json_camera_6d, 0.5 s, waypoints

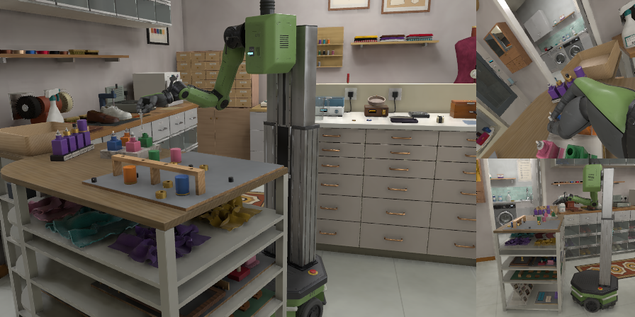R -407 -200 1703, -22 64 -74, -97 -4 25, 1, tips 15 35 124, 16 56 125, 6 45 66, -10 38 61. Base. Camera 1260, -2 -97 -24
{"arm": {"position": [-0.407, -0.200, 1.703], "rotation": [-0.129, -0.768, -0.628, -0.967, -0.045, 0.253], "gripper": 0.001, "thumb": [0.015, 0.035, 0.124], "index": [0.016, 0.056, 0.125], "middle": [0.006, 0.045, 0.066], "ring": [-0.010, 0.038, 0.061]}, "base": [0.000, 0.000, 0.000]}

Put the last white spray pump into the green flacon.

{"arm": {"position": [-0.395, -0.194, 1.699], "rotation": [-0.150, -0.815, -0.560, -0.969, 0.009, 0.248], "gripper": 0.000, "thumb": [0.016, 0.046, 0.120], "index": [0.018, 0.046, 0.122], "middle": [0.006, 0.044, 0.066], "ring": [-0.010, 0.038, 0.061]}, "base": [0.000, 0.000, 0.000]}
